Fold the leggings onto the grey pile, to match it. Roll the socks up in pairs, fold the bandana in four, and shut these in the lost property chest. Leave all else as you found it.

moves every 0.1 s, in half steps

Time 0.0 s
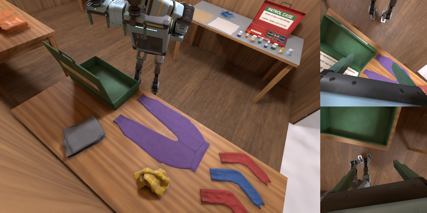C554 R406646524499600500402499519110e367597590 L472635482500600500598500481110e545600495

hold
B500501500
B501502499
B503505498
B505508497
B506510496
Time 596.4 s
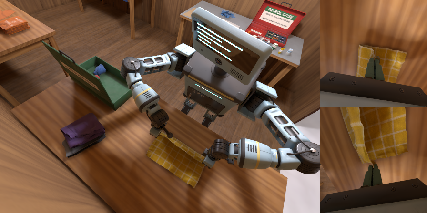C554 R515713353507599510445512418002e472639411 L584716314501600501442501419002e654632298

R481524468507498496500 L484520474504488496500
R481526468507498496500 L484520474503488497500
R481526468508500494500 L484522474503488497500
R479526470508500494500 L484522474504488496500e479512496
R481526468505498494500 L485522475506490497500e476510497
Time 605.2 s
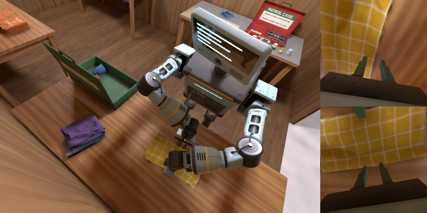C554 R553725339494599490412499547033e499638383 L536728306502600505452505413037e607647306

R506506497
hold
hold
R500506500 L500506500
R500514497501500499500 L500510500
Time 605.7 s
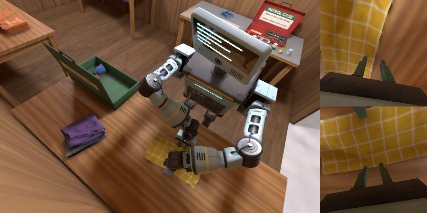C554 R554727339494599489413500549033e499638382 L536729306502600505452505413037e606647306

R500518497 L500512500
R499518499503500500500 L499512501
R500518500 L499512501
R500518500501500499500 L500512500
R501516499503500497500 L500512500
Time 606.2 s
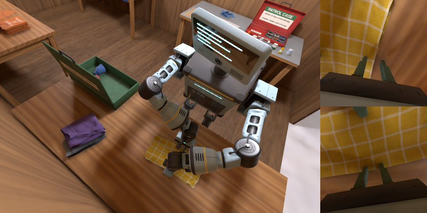C554 R554732339495599491413500549033e500642381 L535732307502600505452505413037e606649307

R500516497 L500512500
hold
R500504500 L500502500
hold
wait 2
R500502500 L500504500
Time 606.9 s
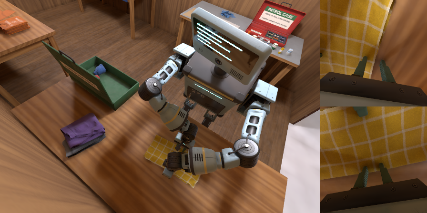C554 R554734338496600492413500549033e500644381 L535734307502600505452505413037e605650307

R500504500 L500506500
L500506500
L500506500
R500502500 L501506501
L501506501
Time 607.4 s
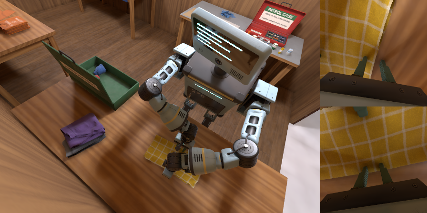C554 R554734338496600492413500549033e500645381 L535735307502600505452505413037e605651307

R500504500 L501508501
R499502499
hold
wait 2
L501506501
R500502500 L501506501499500499500
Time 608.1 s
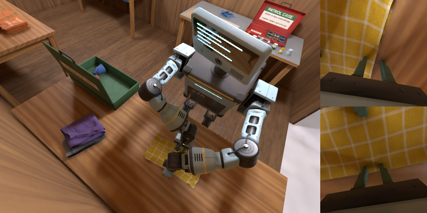C554 R554735338496600492413500549033e500645381 L535735307502600504452504413037e605651307

R500504500
L501506501497500500500
hold
R499502499 L501504501
R499504499
hold
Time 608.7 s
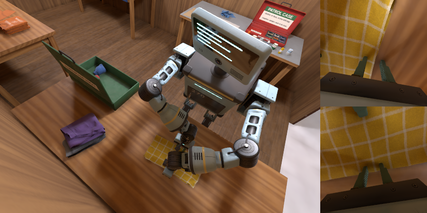C554 R554735338496600492413500549033e500645381 L535735307502600502452503412037e605650307

R500504500 L500506500
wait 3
R500504500500500500497 L501506501500500500494
L502506504
R500504500500500500494 L503506503500500500496
L504506504
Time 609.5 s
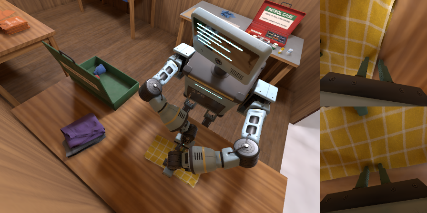C554 R554735338495600492413500549027e500645381 L536735307502600503452503413027e606650307

R500504500499500499496 L503504503501500499495
L504504504
R499506499500500500495 L503506503501500499496
L503506506
R500504500501500499496 L503504506503500500495
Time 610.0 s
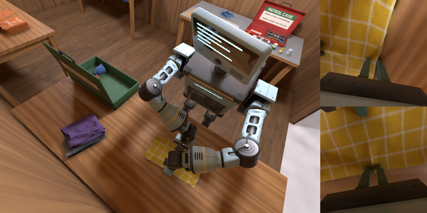C554 R554735338495600492413500549018e500645381 L536735308502600504452504413019e606650307

L504504504504500498500
R500504500500500500497 L504506501
L501506501501500499497
hold
hold
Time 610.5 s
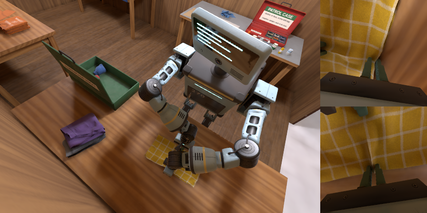C554 R554735338495600492413500549012e500645381 L537735309503600506451506413013e606651307

hold
R500504500500500500497 L501506501501500499497
L503506503503500497500
R500504500500500500497 L504506504504498496497
L506506505507498496500
